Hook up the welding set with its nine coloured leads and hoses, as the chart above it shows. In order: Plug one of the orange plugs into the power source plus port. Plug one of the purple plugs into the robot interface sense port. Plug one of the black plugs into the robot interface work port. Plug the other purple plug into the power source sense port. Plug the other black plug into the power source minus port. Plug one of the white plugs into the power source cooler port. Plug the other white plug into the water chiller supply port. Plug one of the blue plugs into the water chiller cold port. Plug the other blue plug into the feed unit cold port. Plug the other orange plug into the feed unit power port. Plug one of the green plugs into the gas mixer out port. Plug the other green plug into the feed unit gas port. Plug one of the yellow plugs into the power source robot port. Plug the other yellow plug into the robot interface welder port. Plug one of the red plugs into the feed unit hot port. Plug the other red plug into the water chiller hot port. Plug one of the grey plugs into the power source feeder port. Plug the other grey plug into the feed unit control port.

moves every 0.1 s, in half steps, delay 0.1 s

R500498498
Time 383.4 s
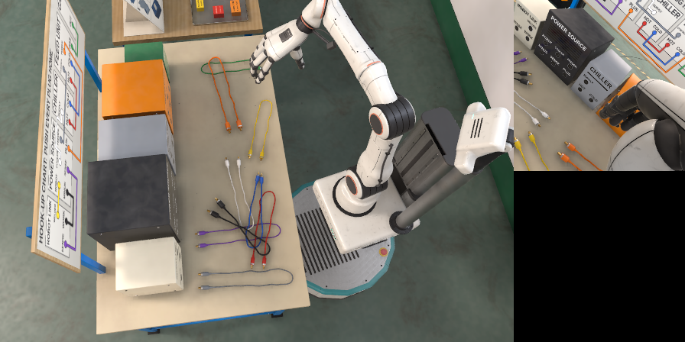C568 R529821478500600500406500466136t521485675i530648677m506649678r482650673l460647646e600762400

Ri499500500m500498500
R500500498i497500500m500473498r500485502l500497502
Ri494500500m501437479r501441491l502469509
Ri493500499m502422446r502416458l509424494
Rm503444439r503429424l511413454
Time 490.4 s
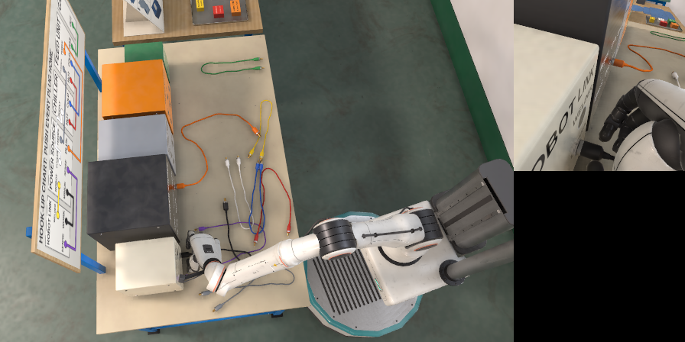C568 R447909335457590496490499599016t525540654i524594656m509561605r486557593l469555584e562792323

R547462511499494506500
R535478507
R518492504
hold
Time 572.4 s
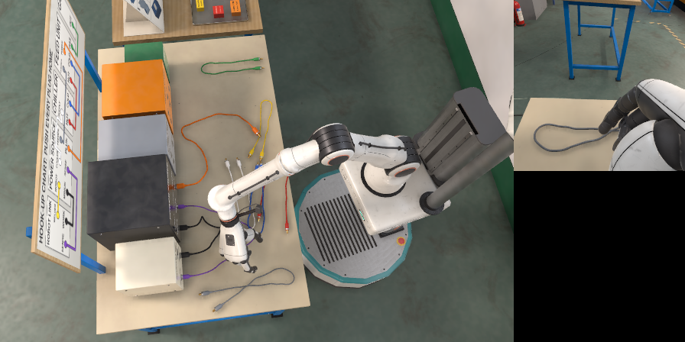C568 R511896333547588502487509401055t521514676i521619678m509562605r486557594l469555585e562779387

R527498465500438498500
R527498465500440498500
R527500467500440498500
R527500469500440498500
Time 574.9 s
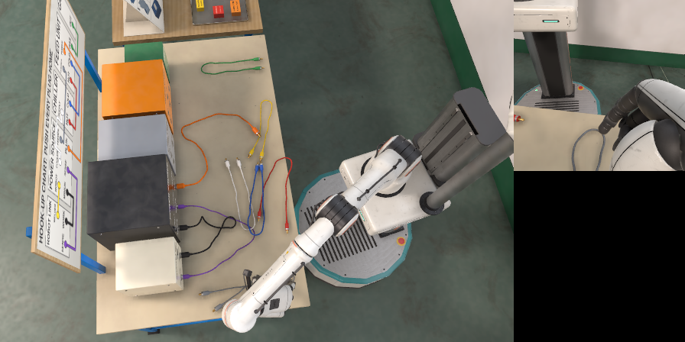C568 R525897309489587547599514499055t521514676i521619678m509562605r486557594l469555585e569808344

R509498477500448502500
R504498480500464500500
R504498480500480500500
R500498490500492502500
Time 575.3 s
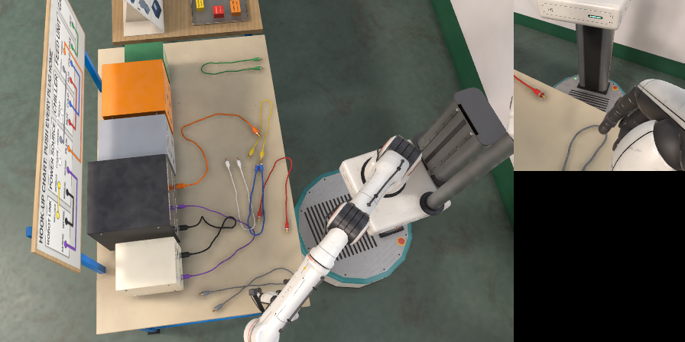C568 R526897303472587540593514534055t521514676i521619678m509562605r486557594l469555585e576807338

hold
R502498502
hold
hold
B500496500
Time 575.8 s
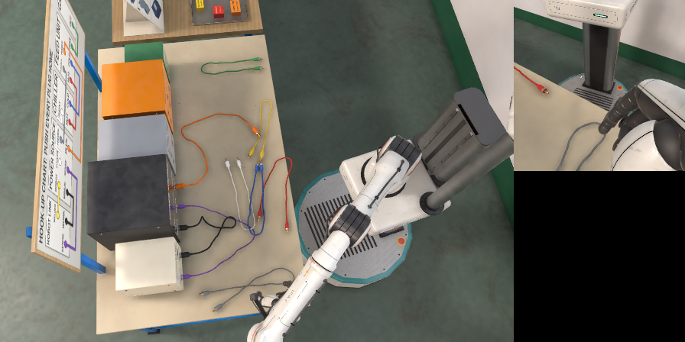C568 R526897302470587539592515537055t521514676i521619678m509562605r486557594l469555585e577808337

B500488500
B501480500
B501472500
B502464500
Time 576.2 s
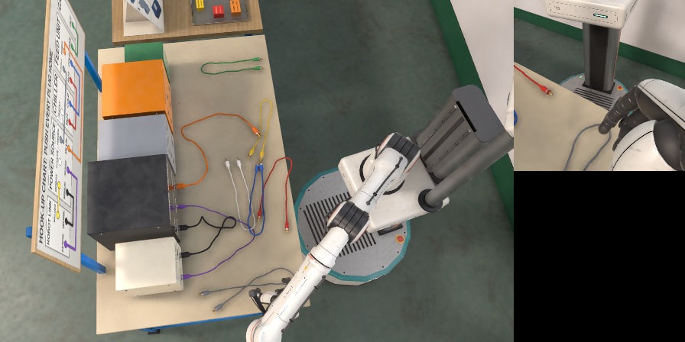C568 R524897306470587539592515537055t521514676i521619678m509562605r486557594l469555585e575808342

B502457500
B502451500
B502445500
B503439500
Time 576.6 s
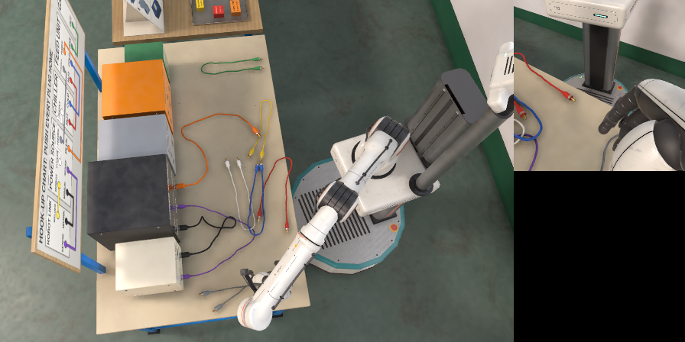C568 R517897323470587539592515537055t521514676i521619678m509562605r486557594l469555585e568808358

B503437500
B503433500
B503431500
B503430500
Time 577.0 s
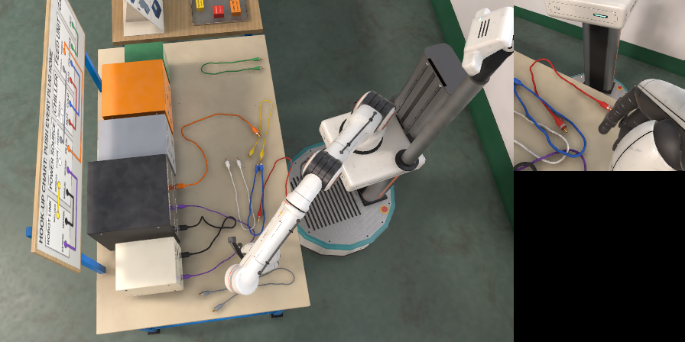C568 R507897348470587539592515537055t521514676i521619678m509562605r486557594l469555585e558808384

B503429500
B503429500
B503432500
B503435500
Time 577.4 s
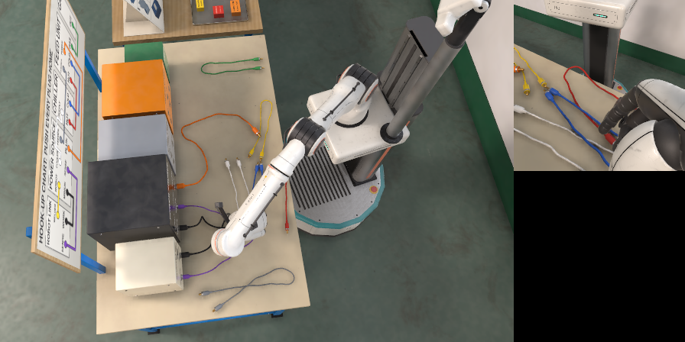C568 R496897377470587539592515537055t521514676i521619678m509562605r486557594l469555585e547808412

B503438500
B502442500
B502449500
B502455500
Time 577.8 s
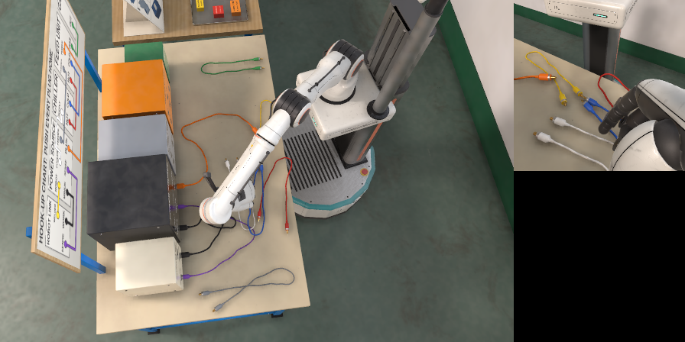C568 R485897402470587539592515537055t521514676i521619678m509562605r486557594l469555585e537808437

B502462500
B501469500
B501477500
B501485500
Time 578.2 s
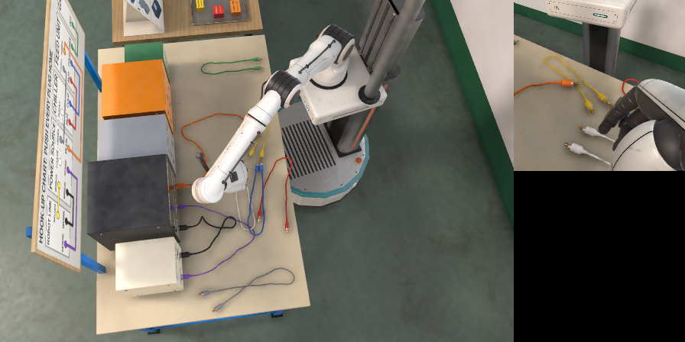C568 R479897418470587539592515537055t521514676i521619678m509562605r486557594l469555585e530808453

hold
hold
hold
hold
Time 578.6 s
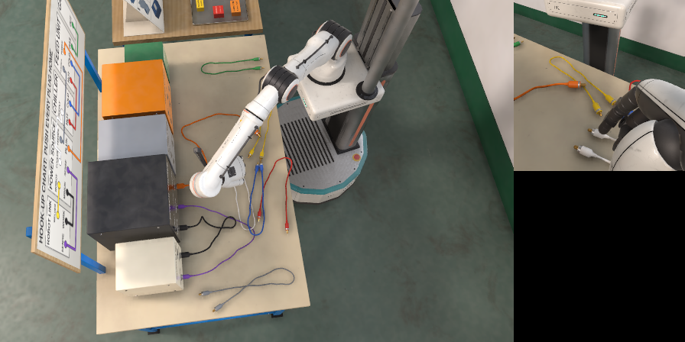C568 R478897421470587539592515537055t521514676i521619678m509562605r486557594l469555585e529808457

hold
R499516506
R496536507
R496542511
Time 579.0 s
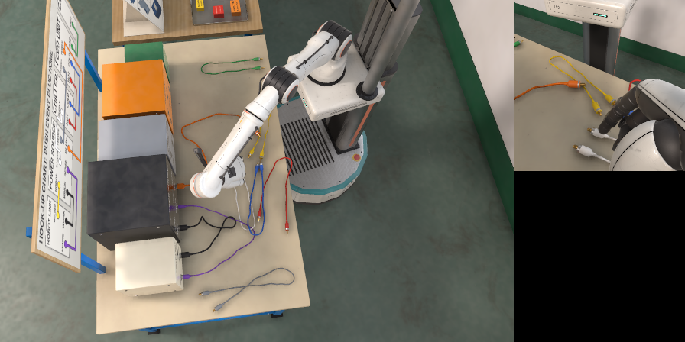C568 R478899421470587539592515537055t521514676i521619678m509562605r486557594l469555585e529809457

R495532513
R498516510498500500500
hold
hold
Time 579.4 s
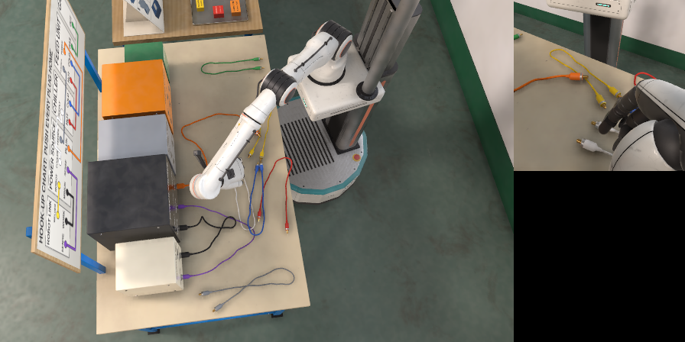C568 R477906423470587539592515537055t521514676i521619678m509562605r486557594l469555585e527812457

hold
hold
R497504514497510505500
R495510526496518509500
R495520524496514507500
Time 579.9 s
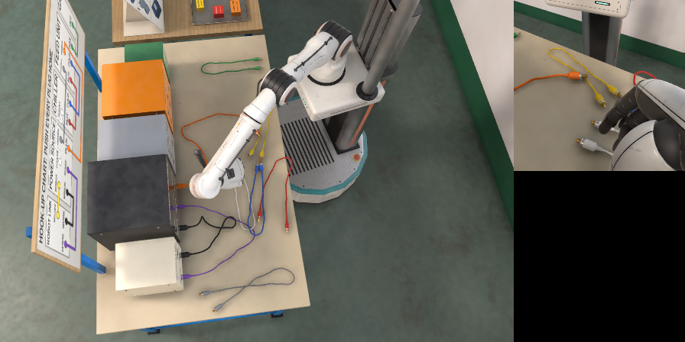C568 R476907424470587539593517534055t521514676i521619678m509562605r486557594l469555585e527810457

R500528512
R503524505
R509514504
R519504508
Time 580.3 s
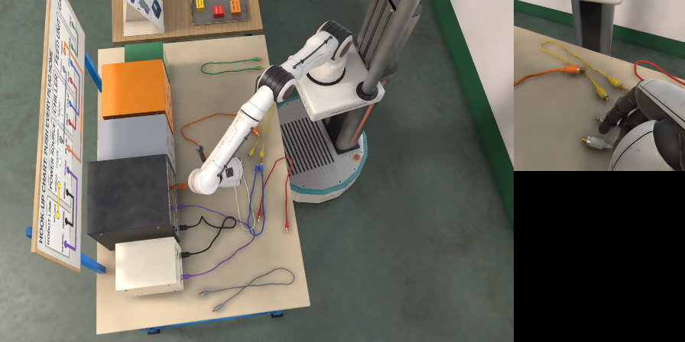C568 R476912427470586540594520528055t521514676i521619678m509562605r486557594l469555585e526810459

R526498511
R531496510
R527498509500500498500t500504500i500497500
R515502509502500492500t500506500i500495500
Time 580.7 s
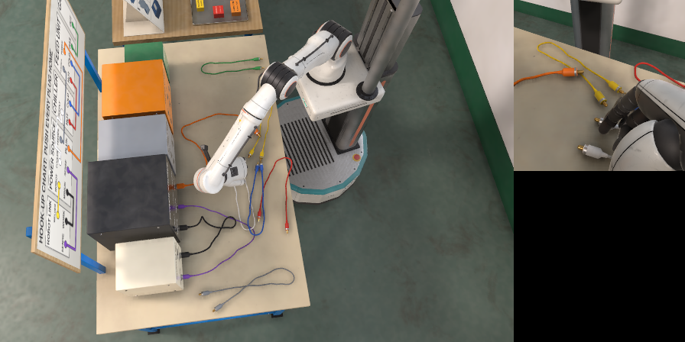C568 R480913428469586540594520528055t521514676i521619678m509562605r486557594l469555585e528805459

R500506508503498484500t500506499i500492496
R494510509505498483500t501508492i501489486
R494510509505498483500t501511482i502487479
R495510507505498483500t500507485i502490484
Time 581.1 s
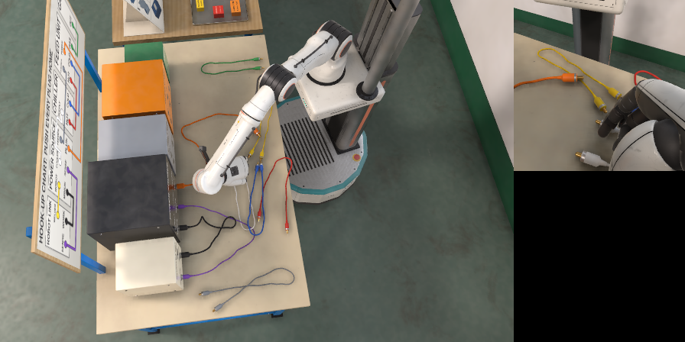C568 R482914429477588542595511530042t522522674i521609673m509562605r486557594l469555585e526809458

R493512507507498485500t500502492i502490492
R495514507504498491500t501505494i501497499
R499514506t502511495i501495500
R501514504t502511495i501495500
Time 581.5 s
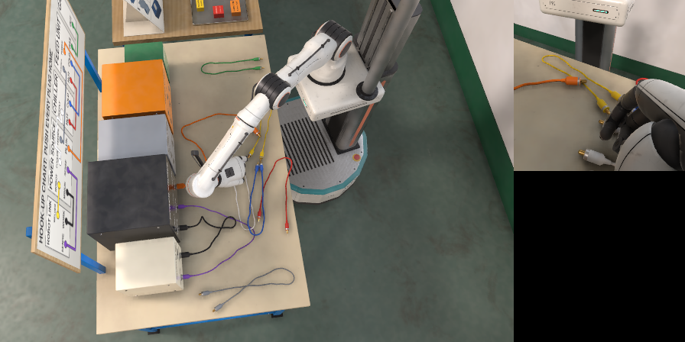C568 R481917430486589544595500532027t523530659i524596656m509562605r486557594l469555585e523820458

R502512502t501508498i500495500
R502506500t500501498i501493498m500500499r500500499l501501499
Rt500498500i500499500m499500500r500500501l501500500
Rt500501500
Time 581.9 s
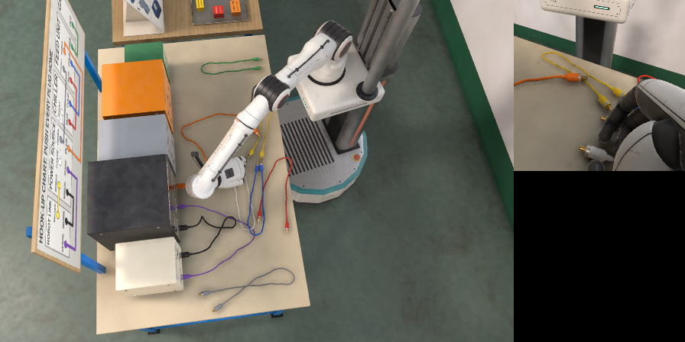C568 R481920431486588544595500532013t524541654i525591656m509562605r486557593l469555585e523823458

Rt500503499i500498499m500500499r500500499l500500499
Rt501509497i501492496m500500496r500500496l501500496
Rt500501500i499501500m500500501r500499500l501500500
R500498502t500499502i499504502r500500502l500500502
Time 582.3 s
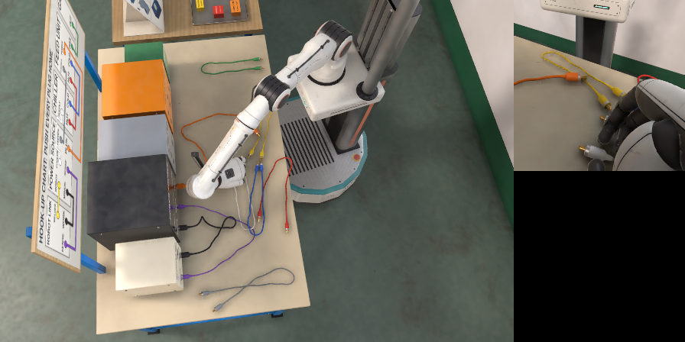C568 R481920430485588544595500532012t524542654i525589656m509562604r486557593l470555584e523823458

Rl500500502
Rl500500501
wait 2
R499500504500498500500
R499504504500496500500
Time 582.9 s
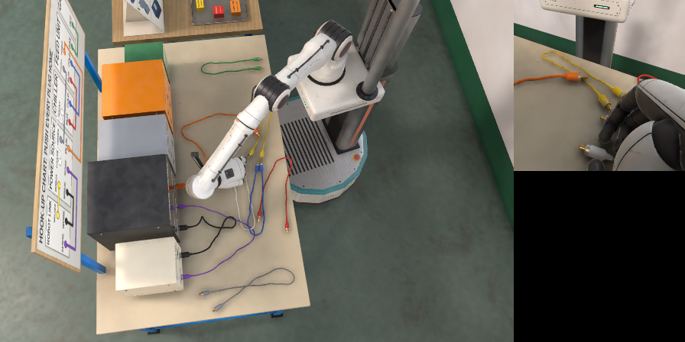C568 R481920430485589544595500532012t524542655i524591657m509562606r486557594l470555585e523823458

R502506502
R502506502500498502500
R502506502
R502506502500500500500
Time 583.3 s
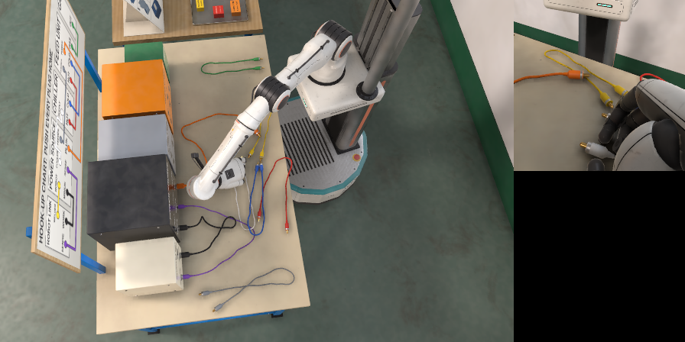C568 R481922431484588544594500534012t524542655i524591657m509562606r486557594l470555585e523824457

hold
R501498504
Rt499499500
hold
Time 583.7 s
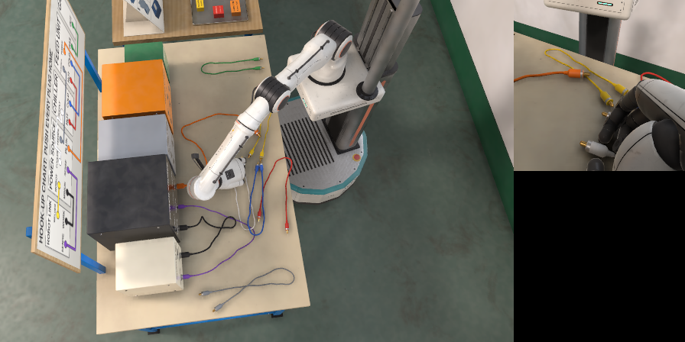C568 R481922430484588544594500534012t525543655i525591656m509562606r486557594l470555585e523824457

R502498502
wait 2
R502496502505498503500t500505500i500495500
R500494502509496504500
R502494500507498504500i500495500
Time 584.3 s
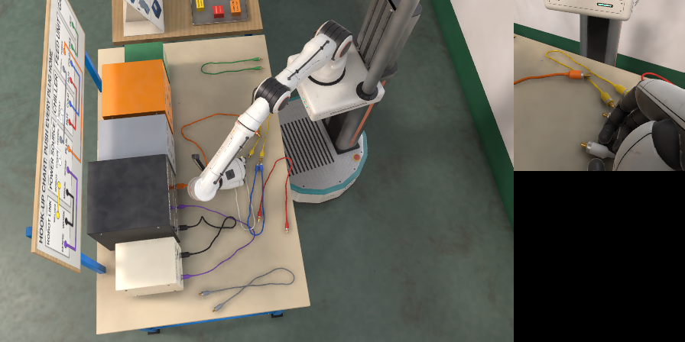C568 R481922431483587546594500534010t524544654i525589657m509561606r486557594l470555585e523825457

R502496502t500502500i501495500
Rt500502500
Rt500502500
Rt500503500i500494499
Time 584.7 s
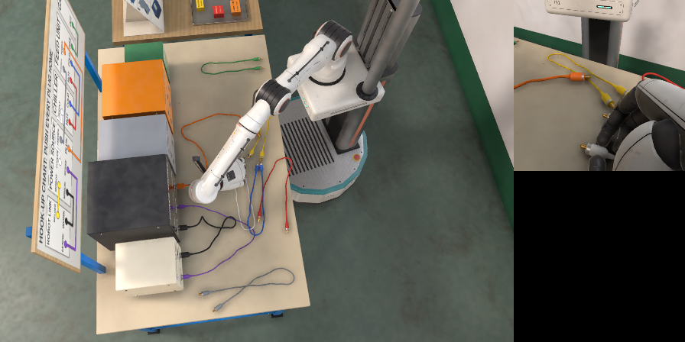C568 R481921431482586548594500535003t524548654i526584657m509561606r486557594l470555585e524827456

Rt500503500
Rt500504500i500495500
Rt500501499i500498499m500501500r500500499
Rt501506497i502493496m500500496r500500496l500501497
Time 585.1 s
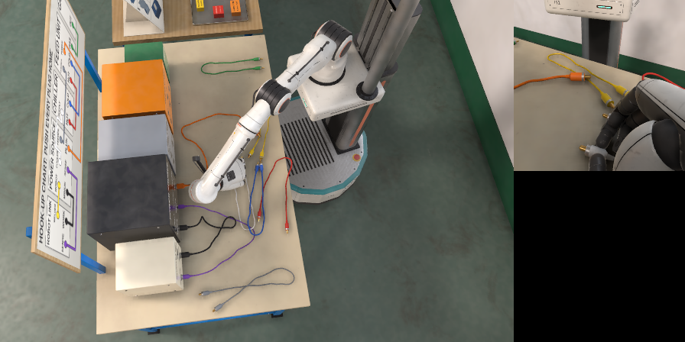C568 R481921431482586548594500535000t524550655i526581658m509561606r486557594l470555585e524827456

Rt502511494i503488492m500499495l501500496
R502496502t502513493i503486492m500500495r500500496l501501496
R502490502t502513494i502487493m500500495r500500496l501501496
R502482502t501508497i501491496m500500495r500500496
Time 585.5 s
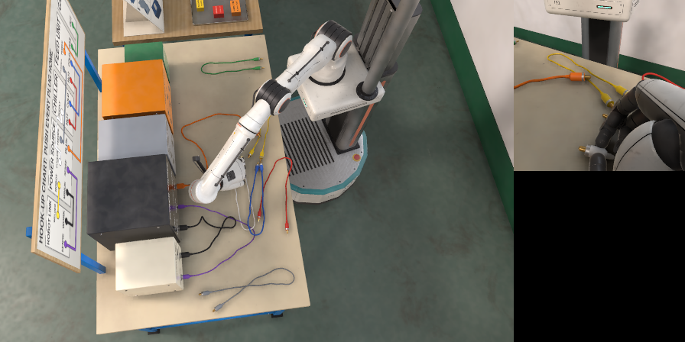C568 R481921431482586548594500535000t524551654i527580657m509561600r486557590l470556581e524827456

R502472502t501507497i500493496m500500496r500501496l501501497
R501466504m500500496r500501496l500501497
R501458504i501493496m500500496r500501496l500501497
R501466504m500500496r500501496l500501497
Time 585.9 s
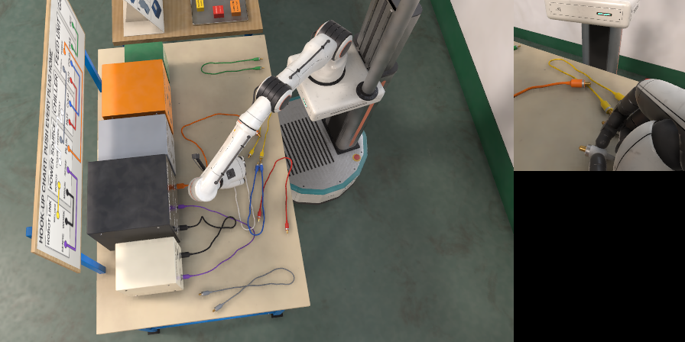C568 R481916431482586548594501535000t524551654i526580657m509561595r486558585l470557577e524822456

Rm500501496r500501496l500501497
Rt501509496i501491496
Rt501507497i501493497m500502498r499502498l500501498
R502498502
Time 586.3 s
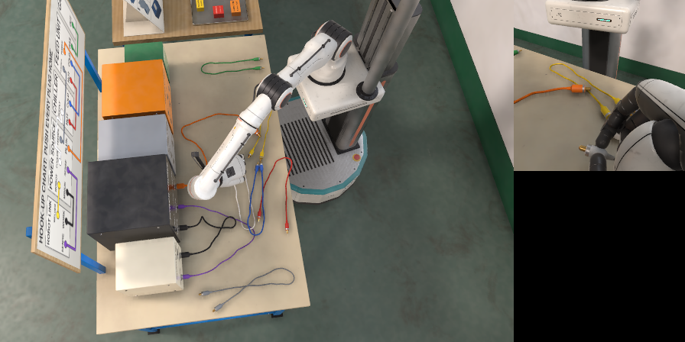C568 R481912431482586548594500535000t524551654i526580657m509562590r486559580l469559573e525819457

R504494503t501508496i501492496r499502499
R510474510i502491496
R516452520t502509496
R524430542t502510496i502490495
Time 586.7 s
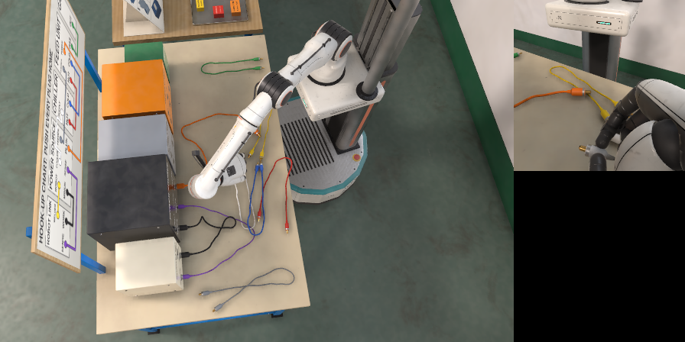C568 R482909432482586548594500535000t524550655i526580657m509564589r486561580l469559572e525817457

R527426558500502498500t502513494i502488493
R514440552500522498500t502515493i502486492
R499466535500546498500t502517491i503484490
R487482524500560498500t503519490i504482489
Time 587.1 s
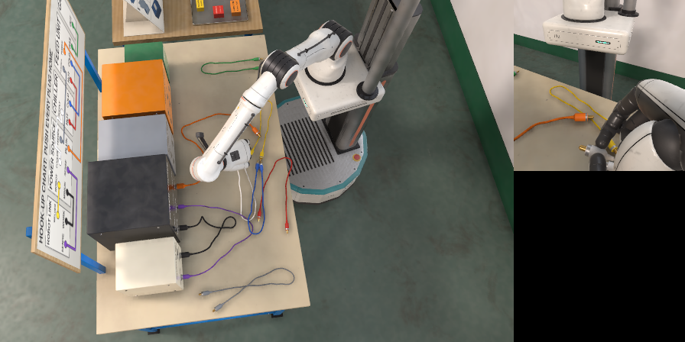C568 R486896440484586549595501530000t524551655i526580657m509564589r485561580l469559572e528797464

R486488522500562498500t503520490
R486490520500560498500
R486492520500560498500
R486492520500560500500
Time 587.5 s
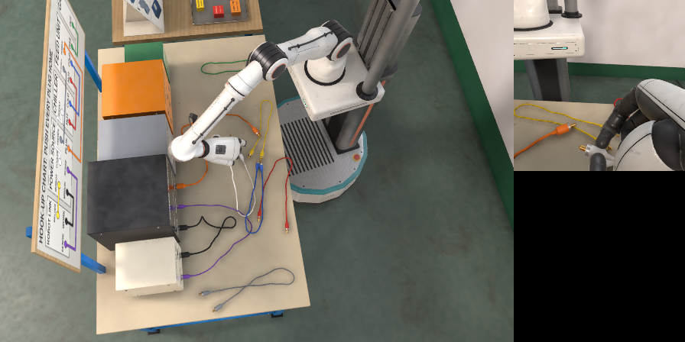C568 R484893445509586550598500481000t524551655i526580657m509564589r485561580l469559572e519797472

R484492519498562500500
R484492517498562502500
R484494517500560502500
R484492517498560502500
